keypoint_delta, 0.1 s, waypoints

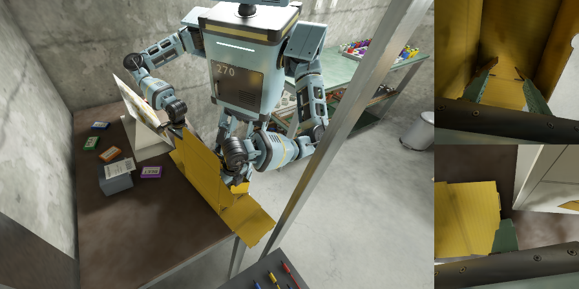R -175 691 719, -4 100 -2, -73 -2 68, 0. L 56 636 429, -2 100 6, 78 -2 62, 62. Base. Camera 719, 1 69 72, 100 -2 0

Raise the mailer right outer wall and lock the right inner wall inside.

R509470480502500500502500500 L501511500507498506499502501 B500500500
